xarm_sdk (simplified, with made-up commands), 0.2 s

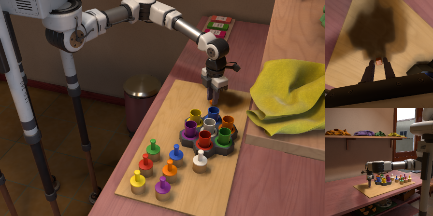R 723 190 32, 0 0 -100, 73 -69 0, 25. Base. Camera 895 -938 888, -25 74 -62, 95 32 0
arm.set_servo_cartesian([723.2, 190.0, 32.3, 180.0, -0.2, 46.6])
arm.set_gripper_position(192)
base.move(0.0, 0.0, 0.0)

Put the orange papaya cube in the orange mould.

arm.set_servo_cartesian([723.2, 190.0, 26.3, 179.9, -0.3, 46.5])
arm.set_gripper_position(169)
base.move(-0.1, 0.0, 0.0)
